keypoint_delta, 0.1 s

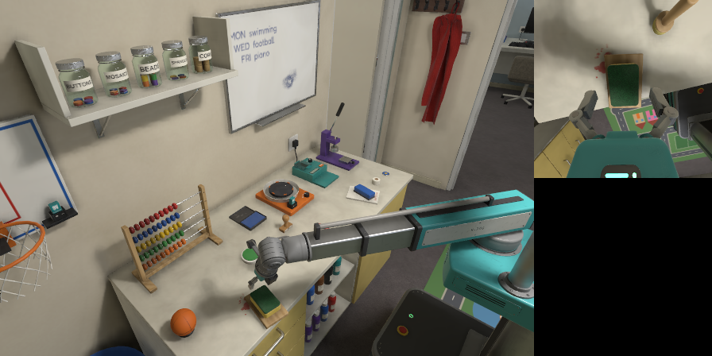R -49 837 684, -19 94 28, 81 -1 58, 70. Camera 955, -2 54 84, 100 4 0

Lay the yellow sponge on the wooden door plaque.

done
